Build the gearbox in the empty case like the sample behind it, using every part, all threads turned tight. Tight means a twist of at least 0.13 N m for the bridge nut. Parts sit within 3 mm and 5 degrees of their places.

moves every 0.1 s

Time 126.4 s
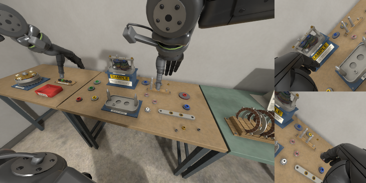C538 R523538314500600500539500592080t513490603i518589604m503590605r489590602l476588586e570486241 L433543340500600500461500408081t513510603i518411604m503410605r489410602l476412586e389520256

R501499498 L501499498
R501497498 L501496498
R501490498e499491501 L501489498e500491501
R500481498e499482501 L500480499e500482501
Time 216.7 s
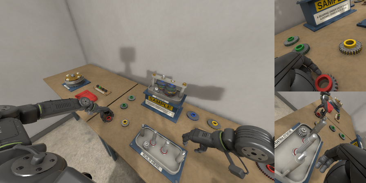C538 R562609290501600500427500568030t513518605i520561605m506561605r491534555l482533549e629547222 L452639348527592472427501432034t513493605i512428605m505463563r492466556l482467550e391564290

Lt499495500i500505500
Lt499496500i500505500
Lt499496500i500505500
Lt499496500i500505500
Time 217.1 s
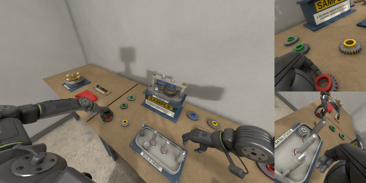C538 R562609290501600500427500568030t513518605i520561605m506561605r491534555l482533549e629547222 L452639348527592472427500432030t513491605i512434605m505463563r492466556l482467550e391564290

Li500505500
Lt499496500i500499500
Lt499495500i500498500
hold
Lt499498500i500504500
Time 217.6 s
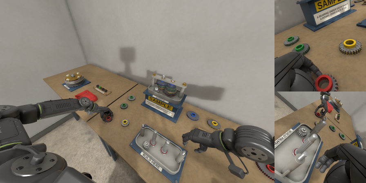C538 R562609290501600500427500568030t513518605i520561605m506561605r491534555l482533549e629547222 L452639348527592472427500432027t513489605i512435605m505463563r492466556l482467550e391564290

Lt500492499i501510499m500500498r500500499l501500499
Lt500486498i502515498m500500497r500500497l501500498
Lt500484497i502514497
L500498499t500482497i501515497m500500497l501500498
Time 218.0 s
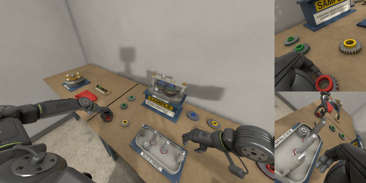C538 R562609290501600500427500568030t513518605i520561605m506561605r491534555l482533549e629547222 L452639348527592472427500432025t514488605i513438605m505463560r492466553l482467548e391564290

L501495499r500500498l501500498
L502487498500501500500t500488498i501511498m500500497r500500498
L504479496500503500500t501492499i501507499r500500498l500500498
L513470491500508500500m500500497r500500498l500500498
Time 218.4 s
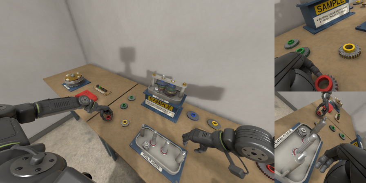C538 R562609290501600500427500568030t513518605i520561605m506561605r491534555l482533549e629547222 L453635347526592471425500433025t513488605i512437605m505463557r492466551l483467546e390562289

L525463485500514500500t501491499i501509499r500500498
L535457480500520500500t501489499i501510498m500500498r500499498l500499499
L541453477500524500500t501488498i502512497m500499498l500499499
L544450475500526500500t501486498i502514497r500499498l500499499
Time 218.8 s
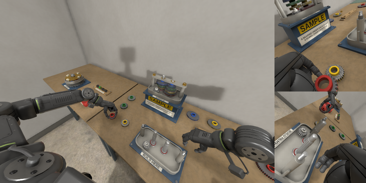C538 R562609290501600500427500568030t513518605i520561605m506561605r491534555l482533549e629547222 L465619340518592466411500454025t513488605i513438605m505463554r492466549l482466544e390561290

L545450474500526500500t501484498i502515497l500499499
L546452473500526500500t502483497i502516496m500500499r499499499l500499499
L548455472500527500500
L551461470500528500500r500499499l500499499
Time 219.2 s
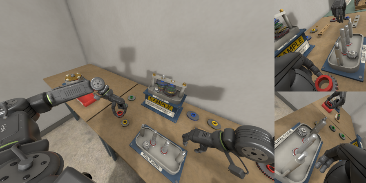C538 R562609290501600500427500568030t513518605i520561605m506561605r491534555l482533549e629547222 L481603331506592462401500485025t513487605i513438605m505462553r491465548l482465543e396565298

L553468469500528499500r500499499e539513539
L556477467499527499500e546506541
L558484465499527500500e551497541
L560493464500527500500e556487540
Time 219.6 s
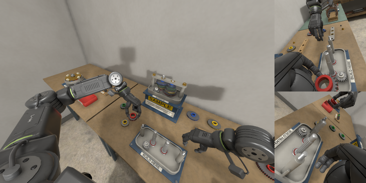C538 R562609290501600500427500568030t513518605i520561605m506561605r491534555l482533549e629547222 L501595319492592462402500519025t513487605i513438605m505462553r492464547l482465543e412567312

L560499464500526500500e559482536
L555503467500523499500e560479530
L547504471500519499500e554482522
L535504478500515499500e542490514
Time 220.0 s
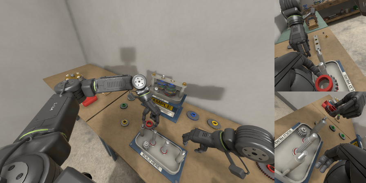C538 R562609290501600500427500568030t513518605i520561605m506561605r491534555l482533549e629547222 L519596308482592466411500546025t513487605i513438605m505462553r492464547l482465543e432560324

L524503484500510499500e533495509
L514502490500506499500e520500504
L507501494
L503499497500501500500
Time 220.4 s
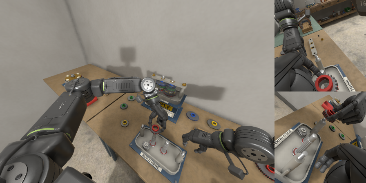C538 R562610290501600501426500568030t513518605i520561605m506561605r491534555l482533549e629547222 L525598305480592467415500553025t513487605i513438605m505462553r492464547l482465543e441560326

L500500499
hold
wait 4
L498500499
hold
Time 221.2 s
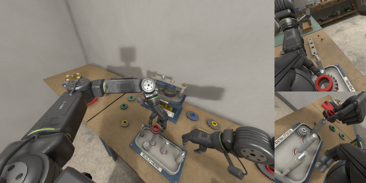C538 R562610290501600500427500568030t513518605i520561605m506561605r491534555l482533549e629547222 L525598305479592467415500553025t513487605i513438605m505462553r492464547l482465543e442561326

hold
hold
L501503499
L503507499
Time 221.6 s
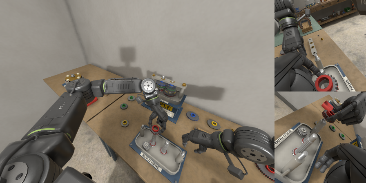C538 R562610290501600501427500568030t513518605i520561605m506561605r491534555l482533549e629547222 L525599305479592467415500553025t513487605i513438605m505462553r492464547l482465543e442561326

L503509499
L502508499
L500507499
L499507499
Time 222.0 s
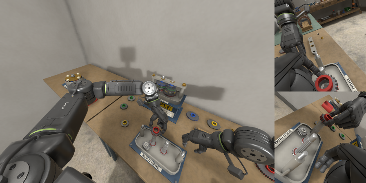C538 R562610290501600500427500568030t513518605i520561605m506561605r491534555l482533549e629547222 L526602305479592467415500553025t513487605i513438605m505462553r492464547l482465543e443563326

L499506499
L499504499
hold
hold
hold
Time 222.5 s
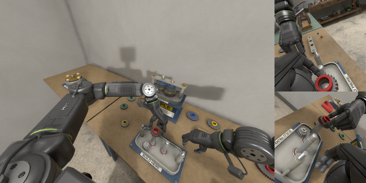C538 R562610290501600500427500568030t513518605i520561605m506561605r491534555l482533549e629547222 L526604305479592467415500553025t513487605i513438605m505462553r492464547l482465543e443564326

L500506499
L500514499
L500522500
L500526500
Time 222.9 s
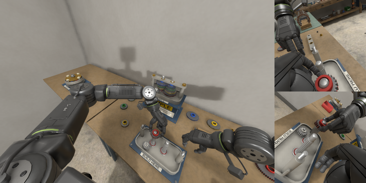C538 R562610290501600500427500568030t513518605i520561605m506561605r491534555l482533549e629547222 L526610305479592467415500553025t513487605i513438605m505462553r492464547l482465543e443566326

L500527500
L499528499e502512498
L499529499e503512498
L500529500e504512498
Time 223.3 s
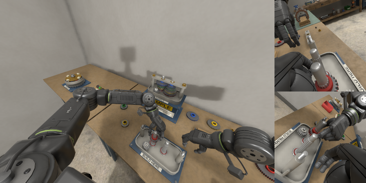C538 R562611290501600500427500568030t513518605i520561605m506561605r491534555l482533549e629547222 L526620305479592467415500553025t514488605i513438605m505462553r492464547l482465543e444571325

L500527500e504512498
L500523500e504511498
L500519499e503509498
L499516499
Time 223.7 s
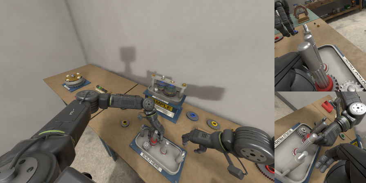C538 R562611290501600501427500568030t513518605i520561605m506561605r491534555l482533549e629547222 L526629305479592467415500553025t514488605i513438605m505462553r492464547l482465543e445575324

L499511499
L499507499
L499503499
hold
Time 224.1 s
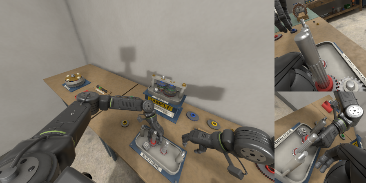C538 R562611290501600500427500568030t513518605i520561605m506561605r491534555l482533549e629547222 L526632305479592467415500553025t514488605i513438605m505462553r492464547l482465543e445577324

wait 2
Rt500497500i500504501m499497498
Rt500489501i498514502m499486489
Rt500479500i496522500m499478474
Rt500476499i495523498m500480467
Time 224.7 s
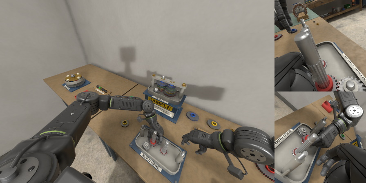C538 R562611290501600500427500568040t512508605i518574607m504546593r491534555l482533549e629547222 L526632305479592467415500553025t514488605i513438605m505462553r492464547l482465543e445577324

Rt500482498i495515497m501490472
hold
Rm500499494
Rm500500496
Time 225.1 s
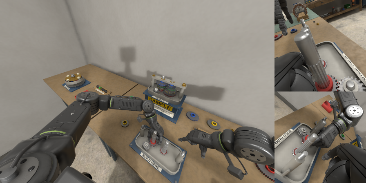C538 R562611290501600500427500568060t512490603i513589604m505536565r491534555l482533549e629547222 L526632305479592467415500553025t514488605i513438605m505462553r492464547l482465543e445577324

R500500499t500502501i499498501l501499501 Lt500487498i501511498
R506499498499502500500t500504501i499495501 Lt500496500i500504500
R516498497497505501500t500504501i500496501 Lt500501500i500499500
R533496495496511502500t500505501i500495501 L500498499t500501500i500499500
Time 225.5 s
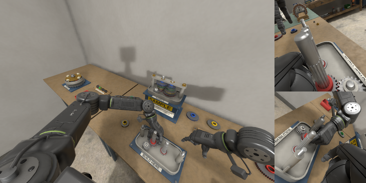C538 R566610289500600498429501571054t512493604i513584605m505536563r491534555l482533550e629548220 L526632305479592467415500553027t514490605i513437605m505462553r492464547l482465543e445577324

R549495494495515503500i500495500 L500497499t500502500i500498500
R562494492494519504500t500502500i500496500 L500491499t500502500i500498500
R569494491493521505500 L499484499t500504500i500496500
R573495491493522505500 L499477499i500497500
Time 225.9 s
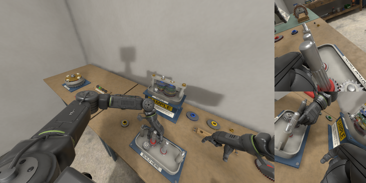C538 R588608287493599492448503585049t512497605i513580605m505536563r491534555l482533550e630551205 L526628305479592467415500553032t514493605i513434605m505462553r492464547l482465543e445575324

R573497491494523506500t500502499 L499472499t499500500i500496500m500501504r500500503l500502502
R573501491494523506500t500500499i500499501 L499469499t499498500m500502506r500501503l500501502
R573506490495523507500t500501500i500500501 L499467500m500502506r500502506l501502505e497484503
R573511490495523507500i500501500 L498461500500498500500m500500505r500501504l500501503e494480503
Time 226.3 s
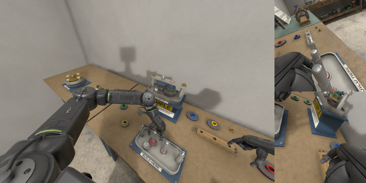C538 R614609284481597489473506596048t513498604i513580606m505536563r491534555l482533550e628554194 L526617305479592467415500553032t513492605i513431605m505465559r492466552l482467546e443571325

R572516490496523507500i500500499 L497454501500495500500m500499504r500500503e493475503
R571521491496523507500 L493451503500493500500r500500502l500501502
R569525491497523507500 L489455507499493500500
R568528491497522507500e504500517 L481471513499493500500r500500502l501500501
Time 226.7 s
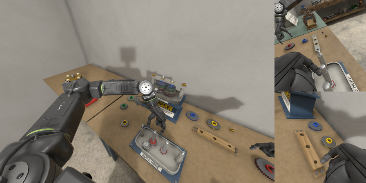C538 R639617281467594491500509600047t513498605i513580605m505536563r491534555l482533550e628556194 L524600307482592466411500546032t513492605i513431605m505463562r492466554l482468549e439562326

R566529491498522507500e505501524 L476487518499494500500r500500501l501500501
R561527492499520506500 L476499518500495500500
R554524493499518505500 L480503515500497500500l500500501
R541518494499513503500 L487503509500498500500
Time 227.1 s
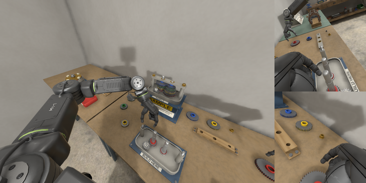C538 R661627278458591499523512597047t513498605i513580605m505536563r491534555l482533550e630557202 L516599313485592465409500540032t513492605i513431605m505463562r492466555l482468550e431561323

R528513496499509502500 L492502505
R516508498499505501500
R508504499499503501500e501509512
R503501499e500506506
